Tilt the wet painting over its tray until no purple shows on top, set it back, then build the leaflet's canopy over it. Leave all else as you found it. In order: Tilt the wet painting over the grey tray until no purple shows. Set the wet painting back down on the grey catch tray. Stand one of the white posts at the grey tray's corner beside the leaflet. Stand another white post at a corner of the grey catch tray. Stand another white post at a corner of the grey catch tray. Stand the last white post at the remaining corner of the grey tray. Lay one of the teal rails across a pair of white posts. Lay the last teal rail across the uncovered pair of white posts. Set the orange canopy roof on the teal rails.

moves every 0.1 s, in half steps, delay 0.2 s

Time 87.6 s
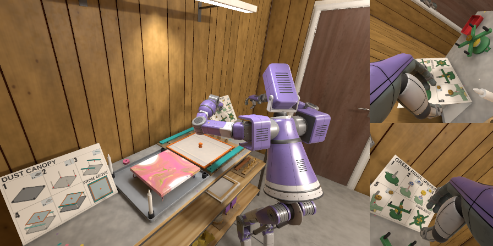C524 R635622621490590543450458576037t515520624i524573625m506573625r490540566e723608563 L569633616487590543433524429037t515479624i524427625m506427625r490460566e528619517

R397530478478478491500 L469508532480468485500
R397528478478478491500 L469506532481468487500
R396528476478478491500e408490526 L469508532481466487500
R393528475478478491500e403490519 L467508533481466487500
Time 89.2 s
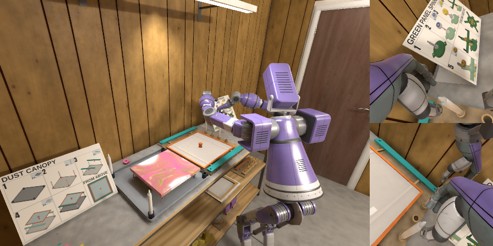C524 R579643606500600500417500557037t515520624i524573625m506573625r490540566e670609573 L552643632500600500492500400037t515479624i524427625m506427625r490460566e547612536

R501508502 L501506502
R502522504 L502520504
R502538504 L502538504
R502552504502500499500 L502550504
R501556502e506524499 L501556502
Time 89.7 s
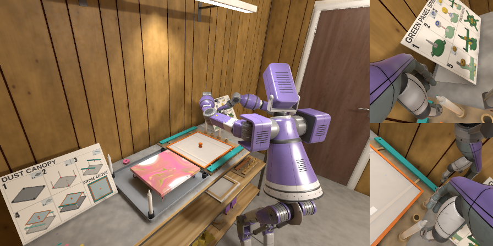C524 R579647606500600500418500557037t515520624i524573625m506573625r490540566e670612573 L552647633500600500492500400037t515479624i524427625m506427625r490460566e547614536

R500552500e508520498 L500552500
R500540500 L499542498
R500530500 L500528500
R500518500 L500518500
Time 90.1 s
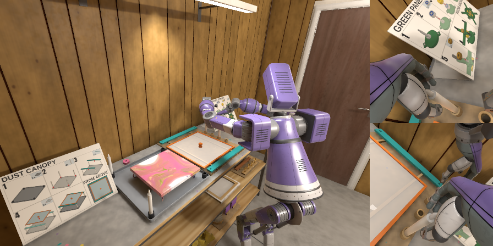C524 R579658606500600500417500556037t515520624i524573625m506573625r490540566e671616572 L552657633500600500492500400037t515479624i524427625m506427625r490460566e547619535

hold
hold
hold
L500500500
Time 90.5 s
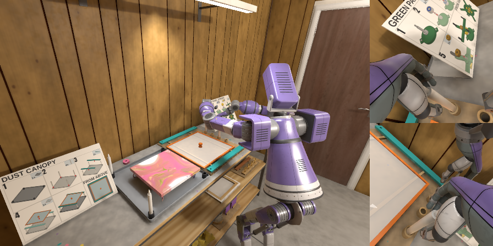C524 R579660606500600501418500557037t515520624i524573625m506573625r490540566e671618572 L552660633500600500492500400037t515479624i524427625m506427625r490460566e547620535

hold
L498500501
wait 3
Rt500504500i500496500m500495500 Lt500495500i500505500m500505500
hold
Rt500504500i500496500 Li500505500
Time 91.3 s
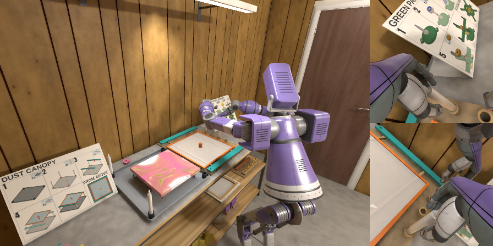C524 R579660606500600500418500557037t515520624i524573625m506573625r490540566e671618572 L552660633500600500492500400037t515479624i524427625m506427625r490460566e547620535

Rt500503500i500496500m500495500 Lt500496500i500505500m500505500
Rt500503500i500496500 Lt500496500i500505500
Rt500503500i500496500m500495500 Li500505500m500505500
Rt500503500i500496500m500495500 Lt500496500i500505500m500505500
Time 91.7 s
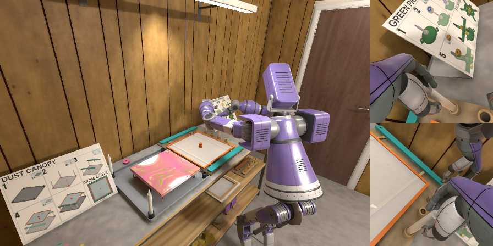C524 R579660606500600500418500557027t515525624i524567625m506567625r490540566e671618572 L552660633500600500492500400025t515474624i524434625m506434625r490460566e547620535

Rt500504500i500496500m500495500 Lt500496500i500505500m500505500
Ri500496500m500495500 Lt500496500i500505500m500505500
Rt500504500i500496500m500495500 Lt500496500i500505500m500505500
Rt500504500i500496500m500495500 Lt500501500i500501500m500505500
